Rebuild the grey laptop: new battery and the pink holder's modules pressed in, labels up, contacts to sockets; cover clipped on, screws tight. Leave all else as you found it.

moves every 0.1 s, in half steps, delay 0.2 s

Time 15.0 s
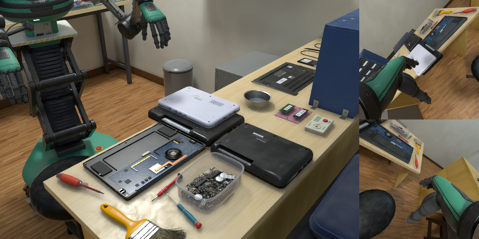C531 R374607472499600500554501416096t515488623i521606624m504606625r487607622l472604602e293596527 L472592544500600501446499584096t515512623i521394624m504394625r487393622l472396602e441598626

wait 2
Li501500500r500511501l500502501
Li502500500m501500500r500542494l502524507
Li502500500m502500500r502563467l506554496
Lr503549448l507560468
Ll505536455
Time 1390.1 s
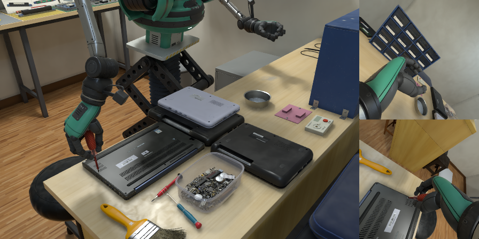C531 R440623416511598518421519442010t516532624i524558625m506556625r490543556l478542551e434507475 L590595575479500402402500521042t515482624i523425626m506425625r490460566l479461560e535562691

R499504504503586500500
R502504504503588500500
R502504504503580500500
R502504504503568500500
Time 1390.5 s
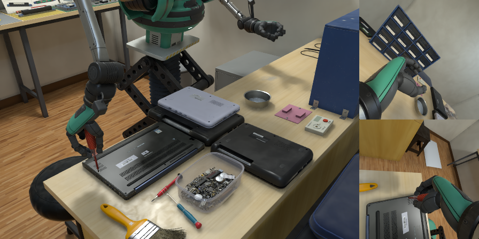C531 R441623416519598509402519496010t516532624i524558625m506556625r490543556l478542551e435511471 L590595575479500402402500521042t515482624i523425626m506425625r490460566l479461560e535562691

R502504501502546501500
R500504500500522500500
R500504500
hold
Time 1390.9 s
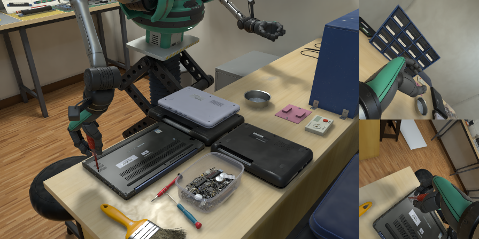C531 R441623417521598501409519536010t516532624i524558625m506556625r490543556l478542551e435516469 L590595575479500402402500521042t515482624i523425626m506425625r490460566l479461560e535562691

hold
R500504500502508501500
R503504500502522501500
R503504500500540500500
R503504500500556500500
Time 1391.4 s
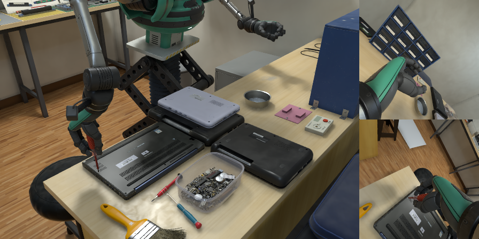C531 R441623417521598500410519539010t516532624i524558625m506556625r490543556l478542551e435516468 L590595575479500402402500521042t515482624i523425626m506425625r490460566l479461560e535562691

R503504500501570498500
R503504500501580498500
R504504501500586500500
R506504499502588501500
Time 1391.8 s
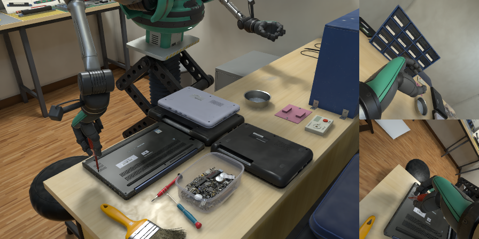C531 R442623417519598492431519570010t516532624i524558625m506556625r490543556l478542551e434520467 L590595575479500402402500521042t515482624i523425626m506425625r490460566l479461560e535562691

R504504498502580501500
R501504498500568500500
R501504498500546500500
R498504499500522500500
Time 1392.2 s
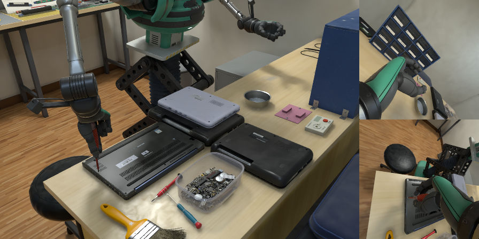C531 R442623416511598483483519597010t516532624i524558625m506556625r490543556l478542551e434523466 L590595575479500402402500521042t515482624i523425626m506425625r490460566l479461560e535562691

R498504499
hold
hold
R501504498500508500500
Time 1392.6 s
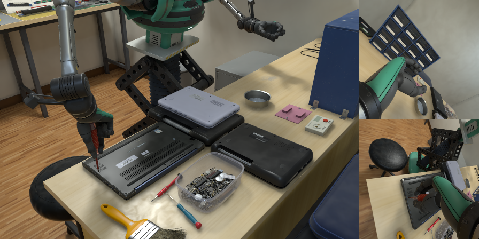C531 R442623416507598481504519598010t516532624i524558625m506556625r490543556l478542551e433523467 L590595575479500402402500521042t515482624i523425626m506425625r490460566l479461560e535562691

R501504498500524500500
R501506498500540500500
R503504497500554500500
R503504497501570498500
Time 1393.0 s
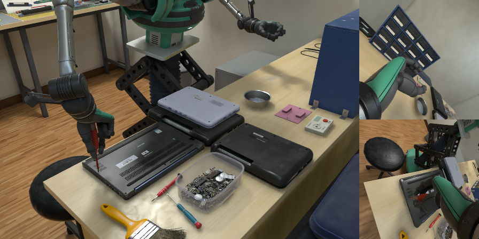C531 R443623416505598480515519597010t516532624i524558625m506556625r490543556l478542551e433523467 L590595575478500402402500522042t515482624i523425626m506425625r490460566l479461560e535562691

R504504495501582498500
R504504495500588500500
R503504497500588500500
R501504496501580498500
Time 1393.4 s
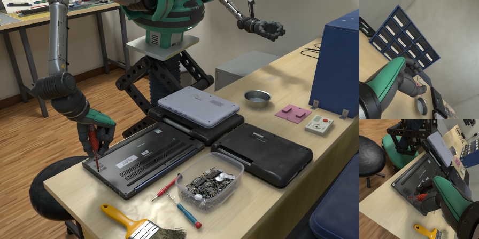C531 R443623415494598481561519577010t516532624i524558625m506556625r490543556l478542551e432521468 L590594575479500402402500521042t515482624i523425626m506425625r490460566l479461560e535562691

R500504497501568498500
R500504497500546500500
R500504500500522500500
hold
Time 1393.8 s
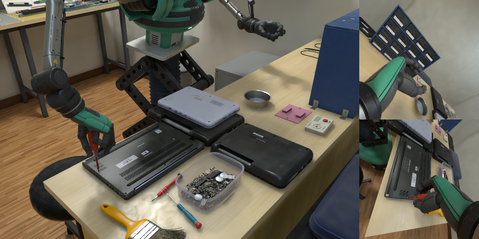C531 R443623415485598486592519535010t516532624i524558625m506556625r490543556l478542551e431517471 L590594575479500402402500521042t515482624i523425626m506425625r490460566l479461560e535562691

hold
R500504500500502500500
R498504499500516500500
R500504497501532498500
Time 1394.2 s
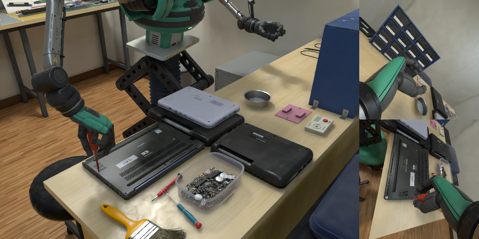C531 R443623415484598487594519530010t516532624i524558625m506556625r490543556l478542551e430516472 L590595575479500402402500521042t515482624i523425626m506425625r490460566l479461560e535562691

R500504497501548498500
R500504497500562500500
R500506497500576500500
R498504496500586500500
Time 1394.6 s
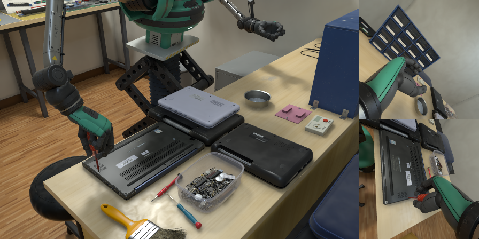C531 R443623415482598492598518504010t516532624i524558625m506556625r490543556l478542551e430514473 L590594575479500402402500521042t515482624i523425626m506425625r490460566l479461560e535562691

R498504496503588500500
R498504496503586500500
R498504499500574500500
R500506500500558500500
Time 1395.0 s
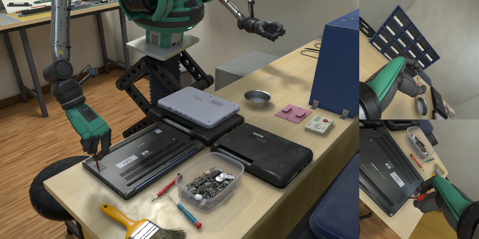C531 R442623414480598504583519448010t515532624i524558625m506556625r490543556l478542551e432508475 L590595575479500402402500521042t515482624i523425626m506425625r490460566l479461560e535562691

R500506500500534500500t503517495
hold
hold
R500494500
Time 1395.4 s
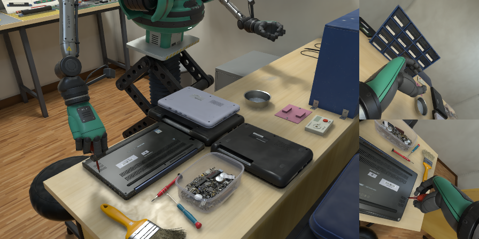C531 R442623414482598510560519422010t516532624i524558625m506556625r490543556l478542551e435504476 L590595575479500402402500521042t515482624i523425626m506425625r490460566l479461560e535562691

R502482501500492500500
R503482500498454499500
R506492502498414499500
R503500505498394499500
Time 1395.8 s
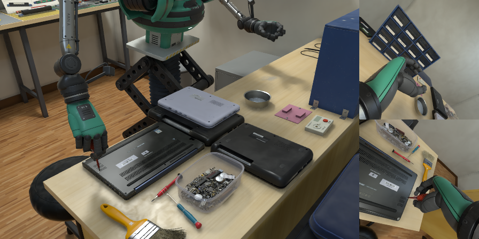C531 R443621414482598509564519426010t516533624i524559625m506556625r490543556l478542551e436503477 L590594575479500402402500521042t515482624i523425626m506425625r490460566l479461560e535562691

R501500506498390499500
R499500504498388499500
R502498504497388500500
R499500504497388500500
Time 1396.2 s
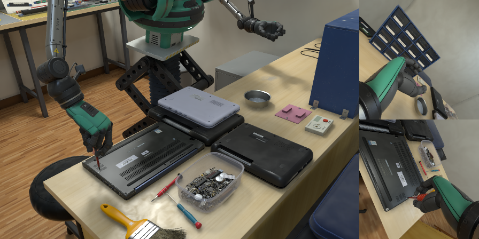C531 R443621415481598493598518491010t516533624i524559625m506556625r490543556l478542551e431509476 L590594575479500402402500521042t515482624i523425626m506425625r490460566l479461560e535562691

R498500506498388499500
R496500505500390500500
R495500503500390500500
R493500502500388500500
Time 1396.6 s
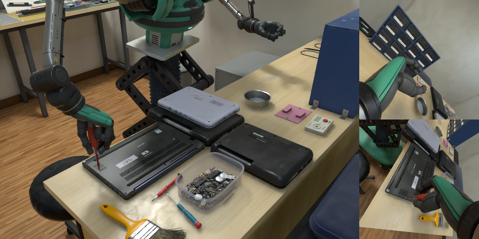C531 R443621415493598481574518565010t516533624i524559625m506556625r490543556l478542551e430517471 L590594575478500402402500522042t515482624i523425626m506425625r490460566l479461560e535562691

R494500501500388500500
R494500501499390502500
R494500501497390500500
R496498499498388499500
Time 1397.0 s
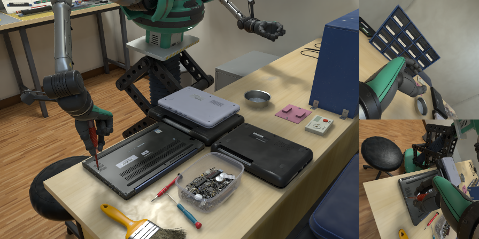C531 R442621416510598482503518598010t516533624i524559625m506556625r490543556l478542551e432522467 L590594575479500402402500521042t515482624i523425626m506425625r490460566l479461560e535562691

R497498497500388500500
R495500496499390502500
R497500495499390502500
R498498496499388502500
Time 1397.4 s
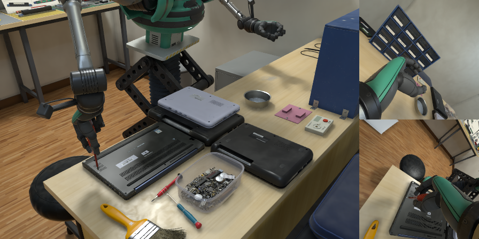C531 R442621416520598495431518570010t516533624i524559625m506556625r490543556l478542551e434520467 L590594575479500402402500521042t515482624i523425626m506425625r490460566l479461560e535562691

R500498497500388500500
R503500497500390500500
R503502497497390500500
R503500497497390500500
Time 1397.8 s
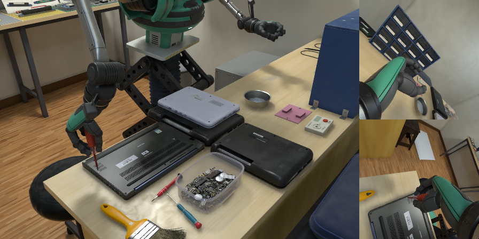C531 R441621415517598512402518498010t516533624i524559625m506556625r490543556l478542551e435514470 L590594575479500402402500521042t515482624i523425626m506425625r490460566l479461560e535562691

R503500500497398500500
R503500500498434499500
hold
hold
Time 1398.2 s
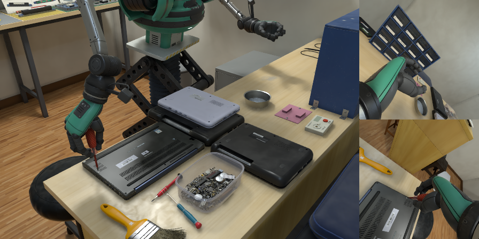C531 R441621415504598520430517431010t516533624i524559625m506556625r490543556l478542551e434506475 L590594575479500402402500521042t515482624i523425626m506425625r490460566l479461560e535562691

hold
hold
hold
R499498502
hold
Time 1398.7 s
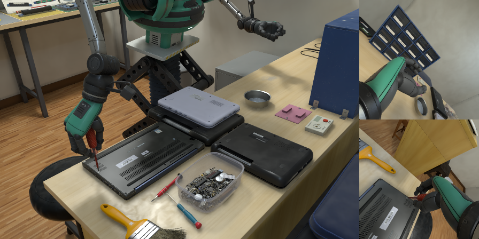C531 R441621415504598520433517428010t516533624i524559625m506556625r490543556l478542551e434506476 L590595575479500402402500521042t515482624i523425626m506425625r490460566l479461560e535562691

hold
hold
R500504500
R500508500
R500508500
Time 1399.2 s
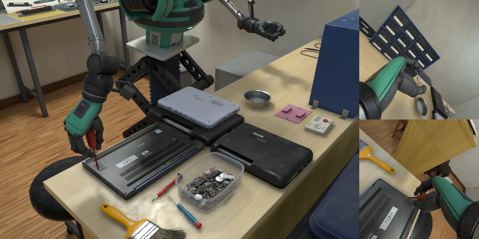C531 R441621415504598520433517428010t516533624i524559625m506556625r490543556l478542551e434505476 L590595575479500402402500521042t515482624i523425626m506425625r490460566l479461560e535562691

R500506500
hold
hold
hold
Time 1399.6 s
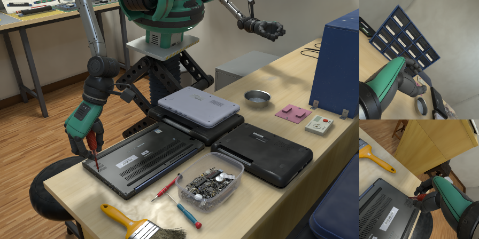C531 R441623415504598520433517428010t516533624i524559625m506556625r490543556l478542551e434506476 L590595575479500402402500521042t515482624i523425626m506425625r490460566l479461560e535562691

R502500501500508500500
R500502503500522500500
R500504503502540501500
R500506503502554501500
R499506502500568500500
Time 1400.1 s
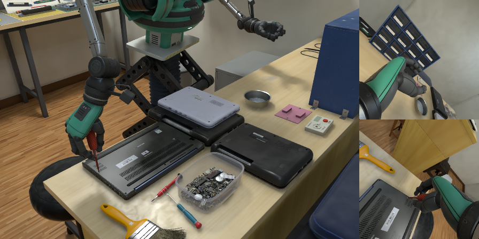C531 R441623415505598519428517433010t516533624i524559625m506556625r490543556l478542551e434507475 L590594575479500402402500521042t515482624i523425626m506425625r490460566l479461560e535562691

R497504503500582500500
R500504503503588500500
R500506503503588500500
R500506503503578500500
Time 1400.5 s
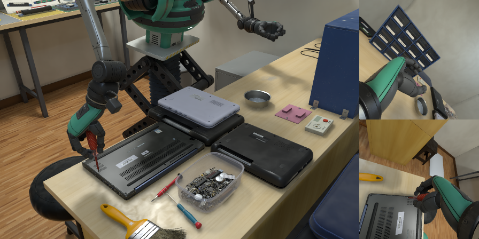C531 R441623416513598514405517474010t516533624i524558625m506556625r490543556l478542551e435511472 L590595575479500402402500521042t515482624i523425626m506425625r490460566l479461560e535562691

R500504503502566501500
R502504501500546500500t501516495
R500504500500522500500
hold
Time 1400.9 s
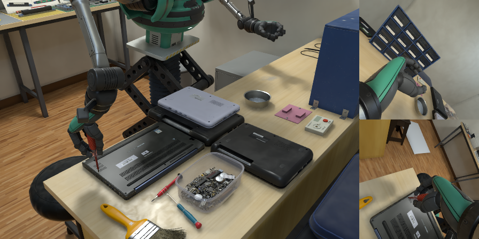C531 R442623416519598505406517529010t516533624i524559625m506556625r490543556l478542551e435517468 L590595575479500402402500521042t515482624i523425626m506425625r490460566l479461560e535562691

R500504500
hold
R500504500501508498500
R500504500501524498500
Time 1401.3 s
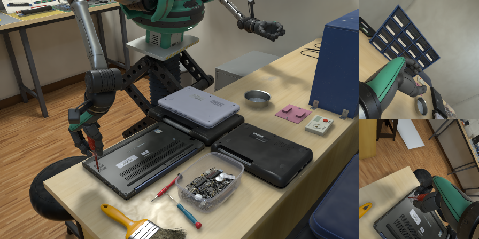C531 R442623416519598503409517538010t516533624i524559625m506556625r490543556l478542551e435518468 L590595575479500402402500521042t515482624i523425626m506425625r490460566l479461560e535562691

R500506500500540500500
R502504501502554501500
R503504500502568501500
R503506500501582498500
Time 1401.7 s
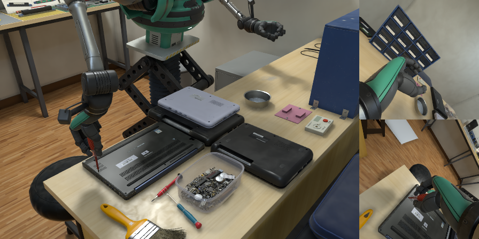C531 R442623416520598499419517556010t516533624i524558625m506556625r490543556l478542551e434520467 L590595575479500402402500521042t515482624i523425626m506425625r490460566l479461560e535562691

R502504501501588498500
R502504501501588498500
R501506498502580501500
R501504498502566501500
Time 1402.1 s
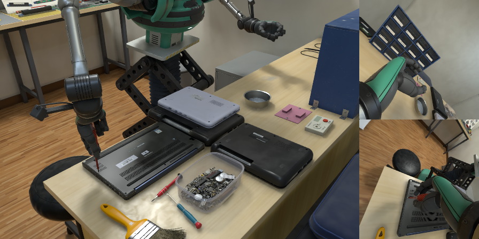C531 R442623416516598489463517592010t516533624i524558625m506556625r490543556l478542551e434524466 L590595575479500402402500521042t515482624i523425626m506425625r490460566l479461560e535562691

R500504500500546500500
hold
R498504499500506500500
hold
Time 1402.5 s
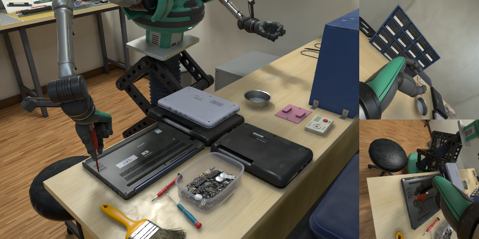C531 R442623416510598483503517599010t516533624i524558625m506556625r490543556l478542551e432525466 L590595575479500402402500521042t515482624i523425626m506425625r490460566l479461560e535562691

hold
R500504500500508500500
R500506500500522500500
R500506497500540500500
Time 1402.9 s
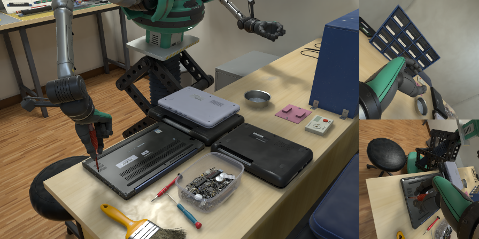C531 R442623416509598483505516599010t516533624i524558625m506556625r490543556l478542551e432525466 L590595575479500402402500521042t515482624i523425626m506425625r490460566l479461560e535562691

R500504497500556500500
R500504497500570500500
R500504497500582500500
R500504497501588498500
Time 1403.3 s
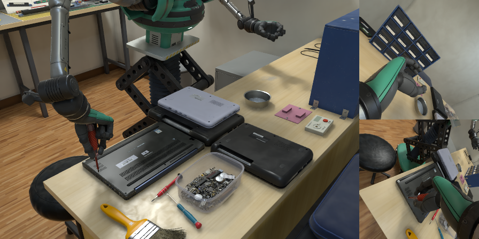C531 R442623416503598481536517592010t516533624i524559625m506556625r490543556l478542551e432524467 L590595575479500402402500521042t515482624i523425626m506425625r490460566l479461560e535562691

R500506497501588498500
R501504498500580500500
R500504500500566500500
R500504500500546500500t503516494
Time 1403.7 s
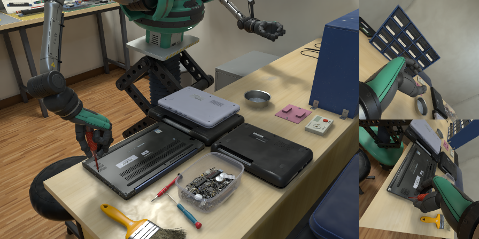C531 R442623415492598483583516554010t516533624i524558625m506556625r490543556l478542551e430520470 L590594575479500402402500521042t515482624i523425626m506425625r490460566l479461560e535562691

R498504499500522500500
hold
hold
R500504500500500500500
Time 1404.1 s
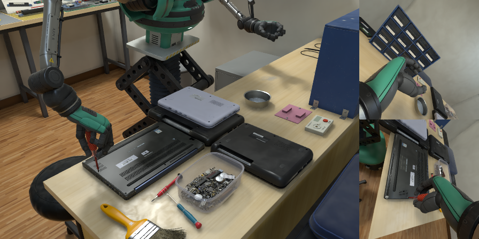C531 R442623415488598485594516530010t516533624i524559625m506556625r490543556l478542551e429516472 L590595575479500402402500521042t515482624i523425626m506425625r490460566l479461560e535562691

R500504500500508500500
R500504500500522500500
R498506499500540500500
R498504499500556500500
R498504499502570501500
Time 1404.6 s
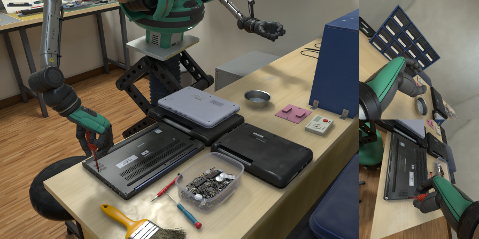C531 R442623415487598486596516523010t516533624i524558625m506556625r490543556l478542551e429515473 L590595575479500402402500521042t515482624i523425626m506425625r490460566l479461560e535562691

R498504499502580501500
R498506499500586500500
R498506499500588500500
R497504500500580500500
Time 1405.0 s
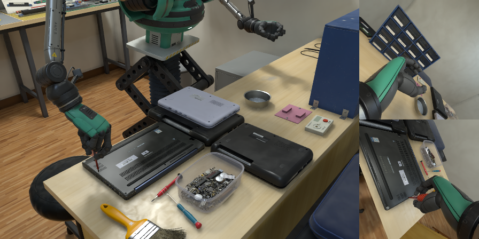C531 R442623415482598494596517476010t516533624i524558625m506556625r490543556l478542551e430510476 L590595575479500402402500521042t515482624i523425626m506425625r490460566l479461560e535562691

R499504502500568500500
R499504502502546501500
R499504502502522501500
hold
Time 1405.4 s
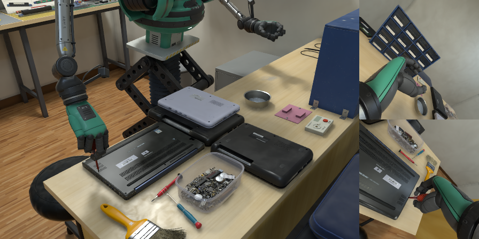C531 R442623415482598504568516428010t516532624i524558625m506556625r490543556l478542551e432505478 L590595575479500402402500521042t515482624i523425626m506425625r490460566l479461560e535562691

hold
R500494500
R500484500500492500500
R500484500500454500500
